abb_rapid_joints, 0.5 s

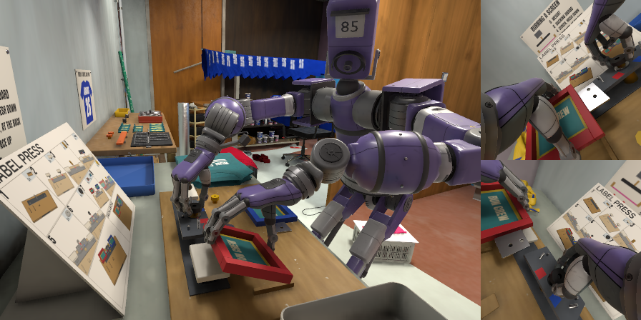R joints 116 11 -81 67 55 -66 46, 680 34 93, 0 0 -100, 97 24 0, 26, tips 14 22 124, 24 64 126, 6 63 126, -10 40 60. L joints 111 57 -84 100 38 -40 47, 669 223 104, 39 0 -92, -88 28 -38, 96, tips 16 20 119, 21 -110 121, 4 -109 125, -12 -109 120. Torso joints 324. Base. Camera 916 589 390, -53 -80 -29, -84 54 3
T_ROB_R: MoveAbsJ [116.1,11.3,-81.5,67.3,55.1,-66.5,46.1], vmax, fine, tool0;
T_ROB_R: g_MoveTo 25.9;
T_ROB_R: Set_thumb [14.0,22.2,123.7];
T_ROB_R: Set_index [24.2,63.7,125.6];
T_ROB_R: Set_middle [5.8,62.6,125.8];
T_ROB_R: Set_ring [-9.8,40.5,60.0];
T_ROB_L: MoveAbsJ [110.6,57.2,-84.4,99.8,38.2,-39.7,46.7], vmax, fine, tool0;
T_ROB_L: g_MoveTo 96.0;
T_ROB_L: Set_thumb [16.2,20.0,119.1];
T_ROB_L: Set_index [21.3,-110.4,121.3];
T_ROB_L: Set_middle [4.2,-109.4,124.6];
T_ROB_L: Set_ring [-12.4,-109.3,120.4];
Set_torso [324.2];
Set_base [0.0,0.0,0.0];

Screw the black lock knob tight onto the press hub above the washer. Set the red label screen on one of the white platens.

T_ROB_R: MoveAbsJ [117.6,-5.5,-83.0,48.9,43.9,-90.7,88.0], vmax, fine, tool0;
T_ROB_R: g_MoveTo 11.3;
T_ROB_R: Set_thumb [18.0,44.5,117.7];
T_ROB_R: Set_index [21.5,47.9,120.5];
T_ROB_R: Set_middle [5.2,46.5,119.2];
T_ROB_R: Set_ring [-9.9,41.9,56.2];
T_ROB_L: MoveAbsJ [110.5,57.3,-84.4,99.8,38.1,-39.6,46.8], vmax, fine, tool0;
T_ROB_L: Set_thumb [12.6,5.0,122.1];
T_ROB_L: Set_index [21.3,-95.6,125.3];
T_ROB_L: Set_middle [4.4,-94.6,126.6];
T_ROB_L: Set_ring [-12.5,-102.9,122.0];
Set_torso [325.3];
Set_base [-0.2,0.1,0.0];
